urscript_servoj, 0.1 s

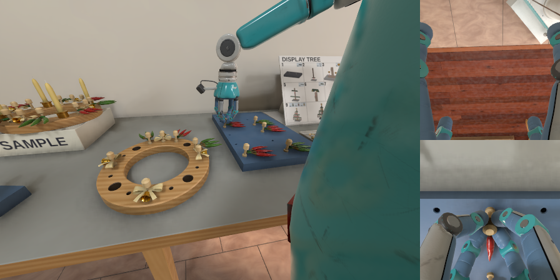R joints 69 95 -88 107 96 -64 111, 382 -493 58, 0 0 -100, 5 -100 0, 11, tips 0 -11 124, 11 0 125, 0 13 124, -13 0 124. L joints 131 99 -98 125 -55 98 -39, 303 347 339, 0 0 -100, 0 -100 0, 126, tips 0 73 123, 73 0 123, 0 -73 123, -73 0 123. Torso joints 415. Base. Head -53 29. Camera 132 -72 235, 53 -70 -48, -80 -61 0
servoj([1.1957, 1.6647, -1.5363, 1.8625, 1.6742, -1.1093, 1.9446]) # right
rq_move(233) # right
set_thumb([0.000, -0.011, 0.124]) # right
set_index([0.011, 0.000, 0.125]) # right
set_middle([0.000, 0.013, 0.124]) # right
set_ring([-0.013, 0.000, 0.124]) # right
servoj([2.2782, 1.7274, -1.7057, 2.1828, -0.9658, 1.7158, -0.6823]) # left
rq_move(0) # left
set_thumb([0.000, 0.073, 0.123]) # left
set_index([0.073, 0.000, 0.123]) # left
set_middle([0.000, -0.073, 0.123]) # left
set_ring([-0.073, 0.000, 0.123]) # left
set_torso([0.415])
set_base([0.000, 0.000, 0.0000])
set_head([-0.9206, 0.4985])

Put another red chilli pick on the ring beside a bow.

servoj([1.1973, 1.6675, -1.5352, 1.8642, 1.6756, -1.1129, 1.9440]) # right
rq_move(255) # right
set_thumb([0.000, -0.003, 0.119]) # right
set_index([-0.002, 0.000, 0.117]) # right
set_middle([0.000, 0.001, 0.117]) # right
set_ring([-0.001, 0.000, 0.117]) # right
set_base([0.000, 0.000, 0.0004])
